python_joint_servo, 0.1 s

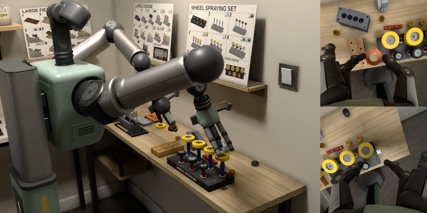R joints 132 57 -125 132 -79 1 -88, 463 -313 176, 26 -13 -96, -38 -92 2, 49, tips 0 -34 145, 23 102 129, 0 33 147, -23 99 132. L joints 116 12 -108 120 -67 -8 -89, 482 -18 152, 40 -11 -91, -29 -96 -1, 38, tips 0 30 145, 23 -91 138, 0 -26 147, -23 -92 137. Torso joints 681. Base. Camera -371 -1229 718, 52 80 -31, 83 -56 -5
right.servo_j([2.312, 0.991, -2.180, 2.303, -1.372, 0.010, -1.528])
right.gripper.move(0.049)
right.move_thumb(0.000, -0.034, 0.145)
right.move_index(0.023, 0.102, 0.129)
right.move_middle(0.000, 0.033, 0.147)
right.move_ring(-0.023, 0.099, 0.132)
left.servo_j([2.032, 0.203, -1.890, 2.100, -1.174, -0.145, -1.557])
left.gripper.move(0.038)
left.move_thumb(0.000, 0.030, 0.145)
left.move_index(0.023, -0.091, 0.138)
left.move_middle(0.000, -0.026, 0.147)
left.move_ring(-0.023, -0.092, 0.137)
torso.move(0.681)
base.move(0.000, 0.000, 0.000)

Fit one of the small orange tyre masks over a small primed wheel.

right.servo_j([2.309, 0.991, -2.181, 2.304, -1.371, 0.005, -1.526])
right.move_index(0.023, 0.103, 0.129)
right.move_ring(-0.023, 0.101, 0.130)
left.servo_j([2.027, 0.051, -1.846, 2.019, -1.212, -0.117, -1.460])
left.gripper.move(0.023)
left.move_thumb(0.000, 0.026, 0.144)
left.move_middle(0.000, -0.022, 0.146)
left.move_ring(-0.023, -0.093, 0.137)
